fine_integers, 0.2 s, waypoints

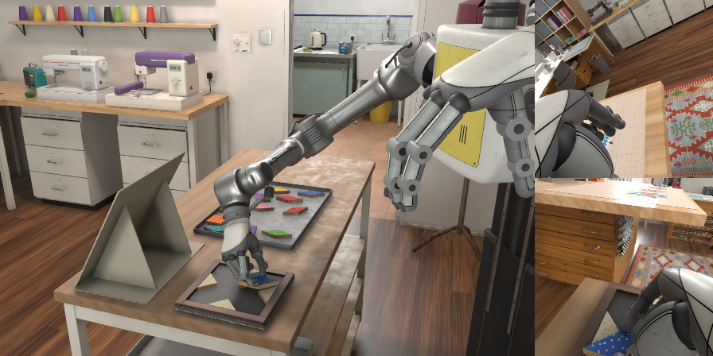R 521 -39 37, -42 25 -87, 50 87 1, 15, tips 16 28 122, 18 71 124, 7 47 73, -11 45 65. L 404 541 481, 0 0 -100, -100 0 0, 104, tips 9 10 133, 25 -112 135, 7 -113 135, -11 -113 131. Base. Camera 645 951 651, -13 -93 -35, -99 14 0
52064,-3886,3735,-6811,-25571,-1950,1500,1595,2804,12246,1757,7140,12433,696,4708,7251,-1061,4459,6458,40433,54104,48130,22195,-22194,2,10370,877,990,13309,2491,-11247,13484,652,-11256,13531,-1137,-11325,13128,0,0,0

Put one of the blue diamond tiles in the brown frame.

52236,-4018,3348,-6818,-25574,-1948,0,1595,3154,12146,1856,6682,12257,697,4708,7306,-1062,4457,6513,40444,54127,48115,22199,-22198,-22,10370,877,990,13309,2491,-11247,13484,652,-11256,13531,-1137,-11325,13128,-3,-3,-4
